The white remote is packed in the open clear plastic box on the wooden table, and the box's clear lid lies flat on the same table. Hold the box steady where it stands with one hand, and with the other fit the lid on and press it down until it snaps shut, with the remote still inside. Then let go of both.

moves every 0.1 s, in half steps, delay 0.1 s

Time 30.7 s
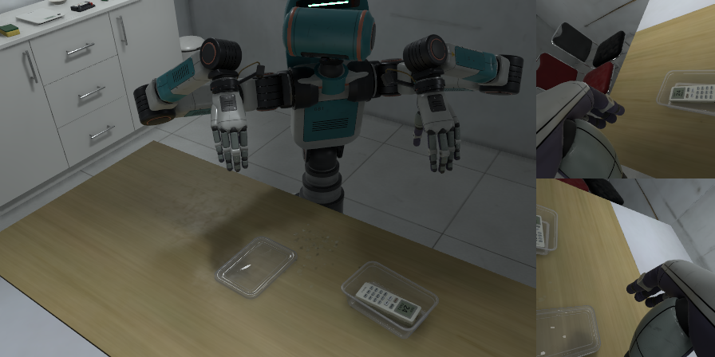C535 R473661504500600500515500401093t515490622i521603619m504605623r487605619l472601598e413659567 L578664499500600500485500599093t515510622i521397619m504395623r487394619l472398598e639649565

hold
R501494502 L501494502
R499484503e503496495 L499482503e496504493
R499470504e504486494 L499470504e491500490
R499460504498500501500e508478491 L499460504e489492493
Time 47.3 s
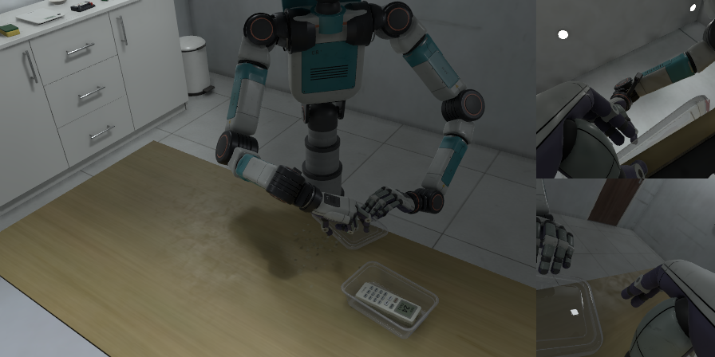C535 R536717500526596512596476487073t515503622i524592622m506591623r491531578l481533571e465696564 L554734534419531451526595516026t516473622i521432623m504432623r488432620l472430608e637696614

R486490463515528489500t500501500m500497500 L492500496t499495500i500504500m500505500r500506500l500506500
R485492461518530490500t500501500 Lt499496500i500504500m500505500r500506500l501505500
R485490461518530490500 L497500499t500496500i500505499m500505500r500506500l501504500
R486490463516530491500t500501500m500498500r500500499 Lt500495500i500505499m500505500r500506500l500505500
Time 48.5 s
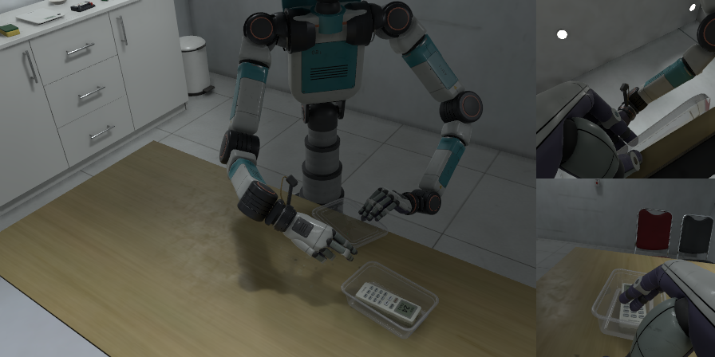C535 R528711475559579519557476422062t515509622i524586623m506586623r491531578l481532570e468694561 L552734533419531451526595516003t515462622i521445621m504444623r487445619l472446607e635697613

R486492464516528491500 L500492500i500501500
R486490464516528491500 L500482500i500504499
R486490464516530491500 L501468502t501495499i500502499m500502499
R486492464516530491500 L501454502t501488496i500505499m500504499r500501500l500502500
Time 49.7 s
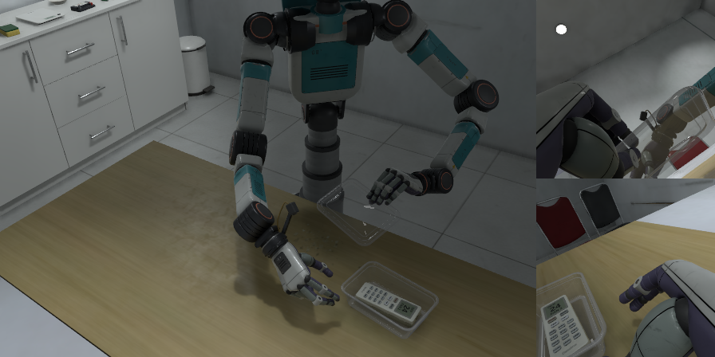C535 R521720454579561502502500400062t515509622i524586623m506586623r491531578l481532571e474693559 L554707515423535447530594518000t515459621i521446621m503447623r487447618l472449607e643687606

R500500500 L504480454
L502494487500498500500
R501498502 L500500500
L501498502500498500500
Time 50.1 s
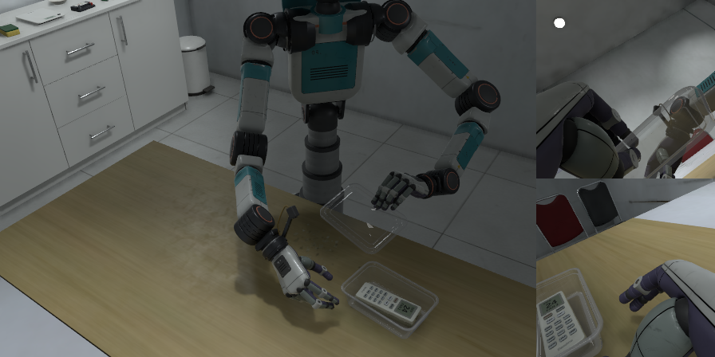C535 R521721454579562501501501400062t515509622i524586623m506586623r491531578l481532571e474693559 L555703507425538446532593520000t515459621i521446621m503447623r487447618l472449607e641685599

hold
hold
L498500501
hold
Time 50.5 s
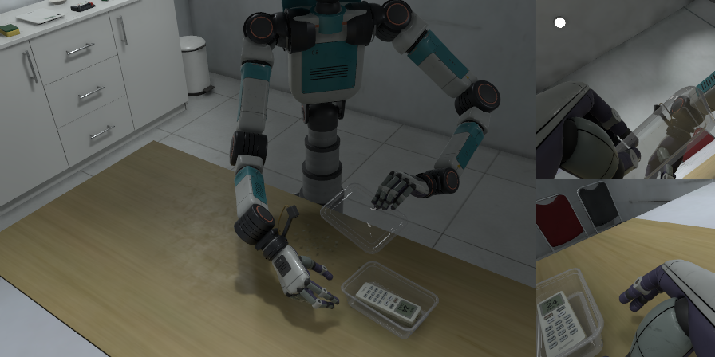C535 R521721454579562501501500400062t515509622i524586623m506586623r491531578l481532571e474693559 L555703507425538445532593520000t515459621i521446621m503447623r487447618l472449607e641685600

hold
R498498501
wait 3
R507514502 L503496459501496496500
R515530501 L506494416502494493500
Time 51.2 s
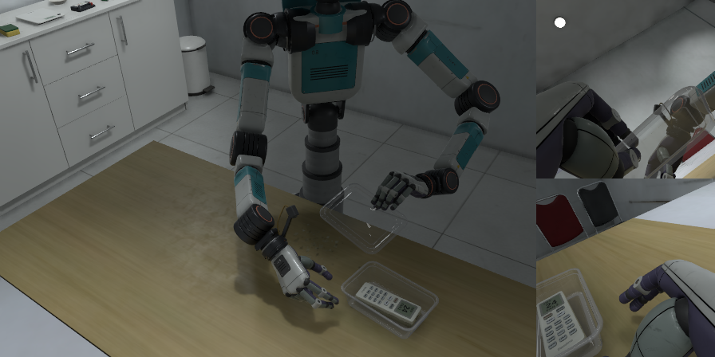C535 R521721454579562501501500400062t515509622i524586623m506586623r491531578l481532571e474693559 L555704507425538445532593520000t515459621i521446621m503447623r487447618l472449607e641685600

R521536500 L508492401502492493500t500485494m501505498
R523528501 L508492403501492491500
R532520502 L509492405501492491500
R538514500 L510492402501490491500
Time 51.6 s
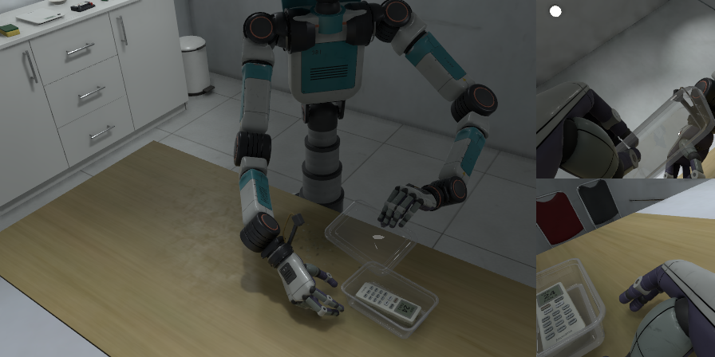C535 R525728454579562501501500400062t515509622i524586623m506586623r491531578l481532571e477693559 L556703486430542442536590523000t515459621i521446621m504447623r487447618l472449607e634681586

R536506501 L508492403501490491500
R532500502 L508494407501492491500
R521500501 L507518424502492493500
R513500502 L505540444501494496500
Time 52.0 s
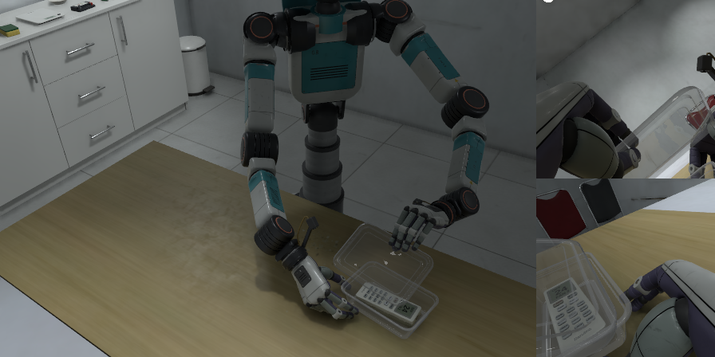C535 R533730454579562501501500400062t515509622i524586623m506586623r491531578l481532571e482693558 L558702465436547439540588526000t515459621i521446621m504447623r487447618l472449607e621675571

L501542470501496497500
R500498500 L501526491
Rt500502500m500499500 L507516502
Rt500507500i500498500m500496500r500499497l501500498 L508508506
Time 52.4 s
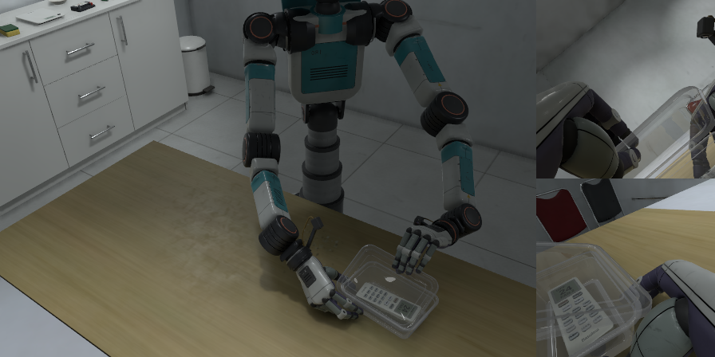C535 R534730454579562501501500400062t515509622i524586623m506586623r491531578l481532571e483693558 L559709457439549438541587528000t515459621i521446621m504447623r487447618l472449607e606675564

Rt500499500i500501500m500499500r500499500l501500500 L507508508501500497500
Rt500503500i500499500m500498500r500500499l501500499 L510514511503500497500
Rt500497500i500501500m500502500r500501501l500501501 L509518510503500497500
Rt500498500 L507520508503500497500t500487495i500509497m500504498
